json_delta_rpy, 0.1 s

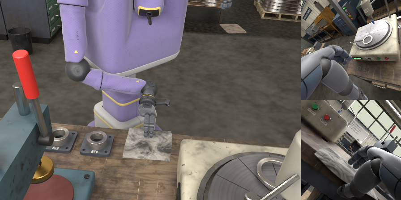R 419 -207 1, 46 -44 -77, 53 -55 64, 55, tips 17 5 106, 26 75 106, 7 75 106. L 476 -44 477, -1 0 -100, -100 0 1, 83, tips 17 11 104, 26 -92 107, 7 -92 107. Camera 1016 -769 718, -60 56 -57, 65 76 6

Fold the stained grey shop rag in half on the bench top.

{"right": {"position": {"x": 0.0, "y": 0.0, "z": 3.0}, "grip": 0.53, "thumb": {"thumb_x": 0.0, "thumb_y": 9.0, "thumb_z": 0.0}, "index": {"index_x": 0.0, "index_y": -6.0, "index_z": 0.0}, "middle": {"middle_x": 0.0, "middle_y": -3.0, "middle_z": 0.0}}}
